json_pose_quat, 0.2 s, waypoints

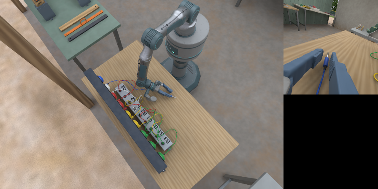R 455 315 34, -45 82 -36, 87 48 0, 23. Base. Camera 836 652 1382, -15 -33 -93, -79 61 -9
{"arm": {"position": [0.455, 0.315, 0.034], "rotation": [0.487, -0.418, -0.710, -0.289], "gripper": 0.023}, "base": [0.000, 0.000, 0.000]}

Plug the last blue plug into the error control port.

{"arm": {"position": [0.455, 0.315, 0.023]}}
